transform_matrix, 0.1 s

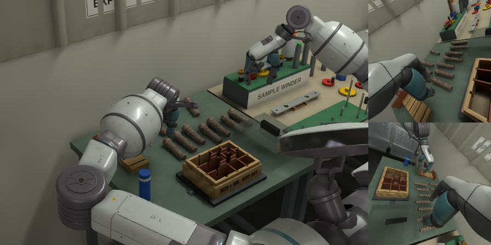R 756 -387 252, 1 0 -100, 51 86 0, 34, tips 22 21 153, 22 95 155, 8 55 93. L 825 -55 141, 6 -7 -100, -76 64 -9, 8, tips 21 -38 153, 23 -78 155, 8 -54 92. Base. Camera -321 857 1126, 64 -54 -55, -63 -78 3
right matrix: -0.863 0.505 0.005 0.756 0.505 0.863 0.002 -0.387 -0.004 0.004 -1.000 0.252; gripper: 0.034; thumb: 0.022 0.021 0.153; index: 0.022 0.095 0.155; middle: 0.008 0.055 0.093
left matrix: -0.642 -0.764 0.057 0.825 -0.766 0.639 -0.068 -0.055 0.016 -0.088 -0.996 0.141; gripper: 0.008; thumb: 0.021 -0.038 0.153; index: 0.023 -0.078 0.155; middle: 0.008 -0.054 0.092
base: 0.000 0.000 0.000

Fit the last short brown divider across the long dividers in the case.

right matrix: -0.863 0.505 0.005 0.756 0.505 0.863 0.002 -0.388 -0.004 0.004 -1.000 0.252; middle: 0.008 0.055 0.092
left matrix: -0.507 -0.859 0.072 0.865 -0.862 0.505 -0.046 -0.033 0.003 -0.086 -0.996 0.138; middle: 0.009 -0.054 0.092
